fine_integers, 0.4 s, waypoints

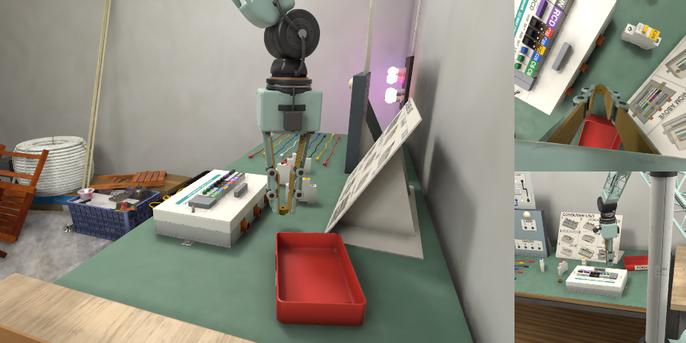R 768 550 915, -1 -1 -100, 90 44 -1, 23. Base. Camera 937 -92 1202, -32 89 -31, 94 34 0
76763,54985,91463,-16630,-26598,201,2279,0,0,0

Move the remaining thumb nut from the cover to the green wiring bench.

76704,54899,88326,-16669,-26640,-13,17,-10,13,-2
